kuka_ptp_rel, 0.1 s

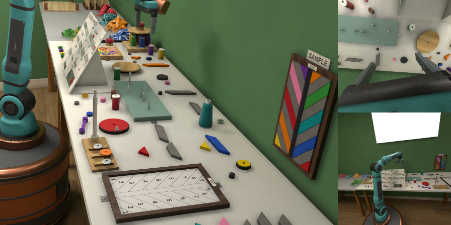R joints 45 3 83 0 94 -45, 498 -437 270, 0 0 -100, 0 100 0, 110. Base. Camera -520 -1946 690, 57 72 -41, 80 -59 8

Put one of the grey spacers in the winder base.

PTP_REL {A1 -0.17, A2 0.01, A3 0.11, A4 0.01, A5 -0.03, A6 0.41}
